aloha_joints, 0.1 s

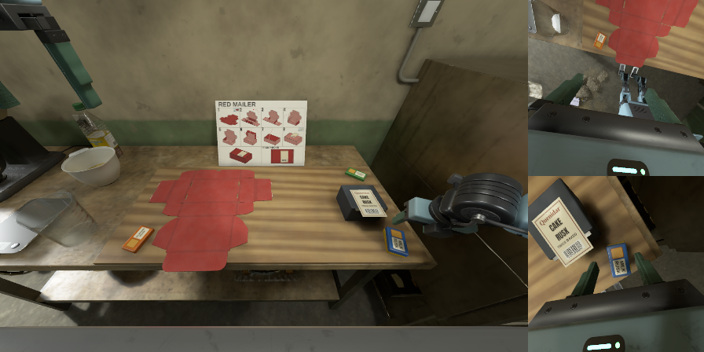R joints 105 83 -101 129 -117 75 -108, 396 -408 1002, 35 -14 -93, -36 -93 0, 64. L joints -1 142 36 95 141 -95 31, 379 303 1344, 0 0 -100, 0 -100 0, 110. Torso joints 496. Base. Head 0 42. Camera 125 0 1428, 74 0 -67, 0 -100 0
[-0.011, 2.479, 0.626, 1.655, 2.468, -1.667, 0.542, 1.00, 1.836, 1.452, -1.770, 2.255, -2.034, 1.311, -1.893, 0.58, 0.496, 0.000, 0.000, 0.000, 0.000, 0.734]

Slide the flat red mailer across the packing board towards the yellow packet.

[-0.010, 2.479, 0.626, 1.656, 2.468, -1.667, 0.542, 1.00, 1.849, 1.453, -1.753, 2.256, -2.010, 1.334, -1.902, 0.58, 0.496, 0.000, 0.000, 0.000, 0.001, 0.733]
